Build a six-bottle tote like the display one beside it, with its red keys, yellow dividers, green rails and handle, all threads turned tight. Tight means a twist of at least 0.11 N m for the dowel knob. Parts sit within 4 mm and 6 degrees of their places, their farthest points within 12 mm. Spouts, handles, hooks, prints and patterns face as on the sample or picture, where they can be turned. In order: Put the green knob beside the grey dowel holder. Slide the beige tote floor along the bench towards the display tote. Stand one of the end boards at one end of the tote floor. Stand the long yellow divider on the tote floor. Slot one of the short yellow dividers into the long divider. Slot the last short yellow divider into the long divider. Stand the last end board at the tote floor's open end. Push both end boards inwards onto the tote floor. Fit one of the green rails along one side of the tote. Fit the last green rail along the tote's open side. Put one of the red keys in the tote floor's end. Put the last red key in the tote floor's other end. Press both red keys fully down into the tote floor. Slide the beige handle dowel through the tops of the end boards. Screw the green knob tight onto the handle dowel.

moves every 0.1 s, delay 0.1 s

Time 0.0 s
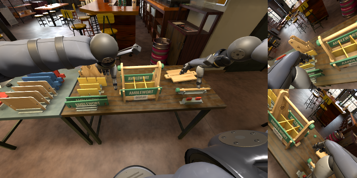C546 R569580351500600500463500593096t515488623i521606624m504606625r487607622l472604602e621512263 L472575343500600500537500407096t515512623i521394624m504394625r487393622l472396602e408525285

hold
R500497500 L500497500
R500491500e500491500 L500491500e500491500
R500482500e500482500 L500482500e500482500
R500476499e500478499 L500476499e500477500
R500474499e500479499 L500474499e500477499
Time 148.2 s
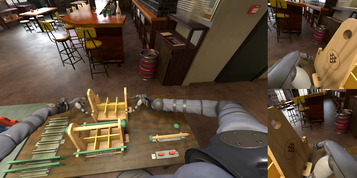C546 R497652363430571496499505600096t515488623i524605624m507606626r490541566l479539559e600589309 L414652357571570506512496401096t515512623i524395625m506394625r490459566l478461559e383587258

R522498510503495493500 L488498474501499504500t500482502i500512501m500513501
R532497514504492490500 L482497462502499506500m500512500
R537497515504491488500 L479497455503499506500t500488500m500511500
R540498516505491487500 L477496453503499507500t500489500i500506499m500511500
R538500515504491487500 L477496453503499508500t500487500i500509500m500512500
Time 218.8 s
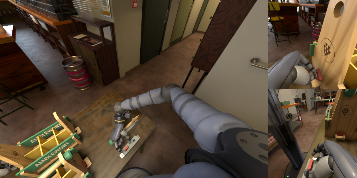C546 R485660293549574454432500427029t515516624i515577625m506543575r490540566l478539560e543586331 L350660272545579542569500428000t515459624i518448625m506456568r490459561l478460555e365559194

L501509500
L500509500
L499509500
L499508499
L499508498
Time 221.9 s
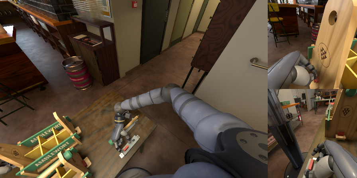C545 R485660294549574454432500427029t515516624i515577625m506543575r490540566l478539560e543586332 L350657275545578543569500427000t516459624i519449625m507456567r490458560l479459554e364558194

Lm500499498l500500498
Li498513495m500499498r500499498l500499498
Lt499488496r500499498
L501508502t499488496m500499499
L501510502
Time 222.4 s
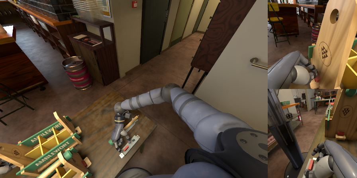C545 R485660293549574454432500427029t515516624i515577625m506543575r490540566l478539560e543586332 L350658275545578543569500427000t517457624i521449626m507455563r490457556l478458551e364558194

L501512502
L501514502t499488496
L501516502e497505513
L502517502i498515494e498505512
R498501502500500500500 L502516502
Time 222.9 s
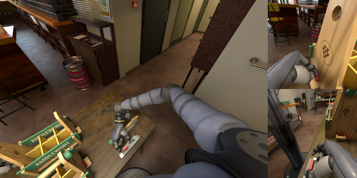C545 R485660294549574454432500427029t515516624i515577625m506543575r490540566l478539560e542586332 L349659275545578544569501428000t518455623i521447626m506455563r490457556l478458551e363559196

hold
hold
hold
hold
hold
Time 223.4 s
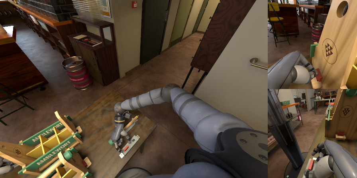C545 R485660294549574455432500427029t515516624i515577625m506543575r490540566l478539560e542586332 L349661275545578543569500427000t517456624i516447626m506455563r490457556l478458551e363560197

Lt501489496i502514495
L501499500
Lt501492497i502510496m500500499
Lt501497499i501504499m500501501r500500501l500500501
Lt501499499i501503499m500501503r500501503l501501502
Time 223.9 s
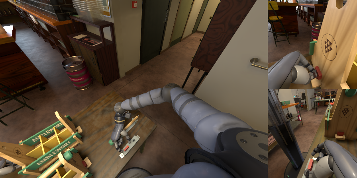C545 R485660294549574454432500427029t515516624i515577625m506543575r490540566l478539560e543586332 L351663275545579542569500427000t514459624i517449625m506455563r490457556l478458551e364561198

Lt500500499i500499500m500501506r500502505l501502505
Lt501497498i501502499m500501506r500502505
Lt500497499i500501500m500501505r500501504l500501504
Lt500496499
Lt500495498i500502499l500500501
Li501503499m500500499r500500499l500500499
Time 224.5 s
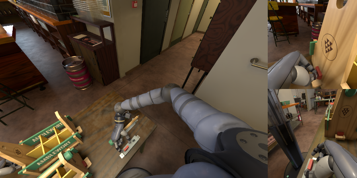C546 R485660293549574454432500427029t515516624i515577625m506543575r490540566l478539560e543586331 L351663274545579542569500427000t514461624i517449625m506457570r490459562l479460557e364561197

R500504500
R501510499500501500500 Li501502499m500499498
R501514499 Lr500500499l501500499
R501515500
R501511500
